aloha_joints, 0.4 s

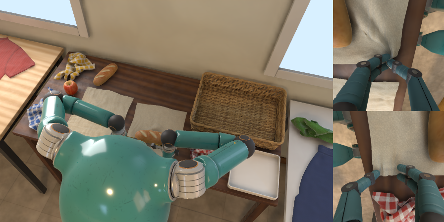R joints 65 49 -80 136 55 -88 100, 261 -114 784, 4 0 -100, 100 1 4, 37, tips 0 -28 145, 12 27 146, -12 26 146. L joints 62 50 -77 135 -123 88 -83, 259 122 778, 0 -1 -100, -100 0 0, 0, tips 0 5 145, 12 -4 147, -12 -5 147. Torso joints 467. Base. Camera -331 -261 2050, 56 15 -81, 29 -96 2
[1.078, 0.870, -1.340, 2.351, -2.152, 1.542, -1.450, 0.00, 0.000, 0.005, 0.145, 0.012, -0.004, 0.147, -0.012, -0.005, 0.147, 1.134, 0.847, -1.391, 2.370, 0.961, -1.544, 1.751, 0.30, 0.000, -0.028, 0.145, 0.012, 0.027, 0.146, -0.012, 0.026, 0.146, 0.467, 0.000, 0.000, 0.000]

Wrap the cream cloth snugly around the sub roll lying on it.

[1.076, 0.869, -1.342, 2.349, -2.154, 1.541, -1.451, 0.00, 0.000, -0.024, 0.126, 0.012, 0.020, 0.133, -0.012, 0.018, 0.133, 1.121, 0.840, -1.402, 2.357, 0.940, -1.537, 1.747, 0.30, 0.000, -0.028, 0.145, 0.012, 0.027, 0.146, -0.012, 0.027, 0.146, 0.466, 0.000, 0.000, 0.000]
